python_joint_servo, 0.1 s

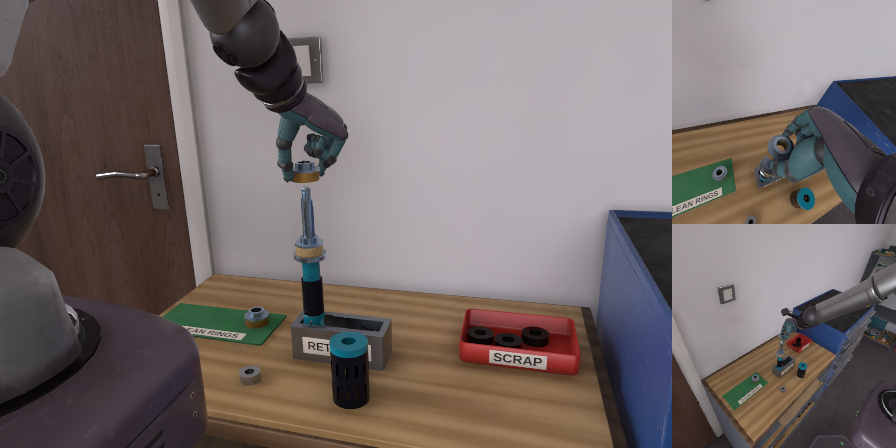R joints -2 23 -1 111 115 -11 -70, 596 7 313, 24 28 -93, 76 -65 0, 23, tips 15 20 124, 15 71 125, 6 45 63, -10 43 56, -22 42 51. Torso joints 786. Base. Camera -117 -279 466, 90 31 -30, 31 -95 -5
arm.servo_j([-0.039, 0.404, -0.016, 1.937, 2.000, -0.191, -1.214])
arm.gripper.move(0.023)
arm.move_thumb(0.015, 0.020, 0.124)
arm.move_index(0.015, 0.071, 0.125)
arm.move_middle(0.006, 0.045, 0.063)
arm.move_ring(-0.010, 0.043, 0.056)
arm.move_little(-0.022, 0.042, 0.051)
torso.move(0.786)
base.move(0.000, 0.000, 0.000)

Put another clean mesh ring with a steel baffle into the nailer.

arm.servo_j([-0.120, 0.437, -0.110, 1.941, 1.909, -0.149, -1.097])
arm.gripper.move(0.008)
arm.move_thumb(0.016, 0.033, 0.122)
arm.move_index(0.016, 0.060, 0.123)
arm.move_ring(-0.010, 0.043, 0.057)
